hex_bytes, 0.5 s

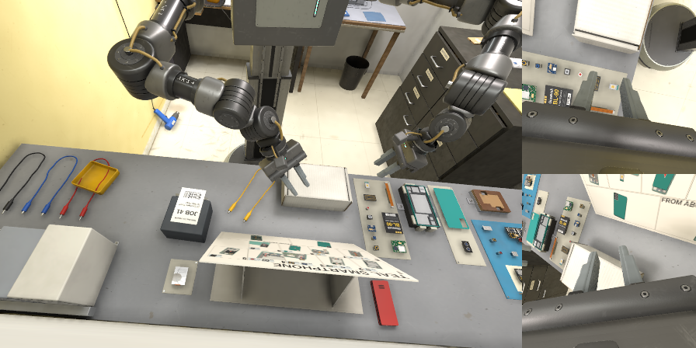R 146 552 330, 58 73 -37, -78 36 -51, 30. L 411 571 418, -34 94 2, 6 0 100, 35. Base. Camera 1584, 6 83 55, 100 -7 0

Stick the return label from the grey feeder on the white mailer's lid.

6CE9677336F7A69B9FBAF800800800800800800AF6800800800
